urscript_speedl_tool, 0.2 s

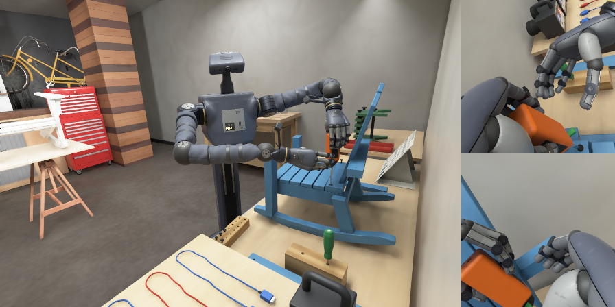R 330 290 823, 82 24 53, 54 0 -84, 64, tips 15 7 124, 21 86 126, 4 86 126, -12 86 121, -26 82 111. L 378 262 860, -1 100 1, 16 0 99, 36, tips 18 -22 125, 20 -73 126, 3 -72 125, -12 -70 121, -28 -69 109. Base. Camera 664, -2 30 95, 100 7 0

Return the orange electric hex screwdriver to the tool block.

speedl(in_tool([0.000, 0.000, 0.000, 0.00, 0.00, 0.00]), a=5) # right
rq_move(87) # right
set_thumb([0.000, 0.000, 0.000]) # right
set_index([0.000, 0.000, 0.000]) # right
set_middle([0.000, 0.000, 0.000]) # right
set_ring([0.000, 0.000, 0.000]) # right
set_little([0.000, 0.000, 0.000]) # right
speedl(in_tool([-0.001, -0.004, 0.000, -0.02, -0.02, -0.43]), a=5) # left
rq_move(200) # left
set_thumb([-0.001, -0.005, 0.000]) # left
set_index([0.000, 0.000, 0.000]) # left
set_middle([0.000, 0.000, 0.000]) # left
set_ring([0.000, 0.010, 0.001]) # left
set_little([0.000, 0.000, 0.000]) # left
set_base([0.000, 0.000, 0.00])
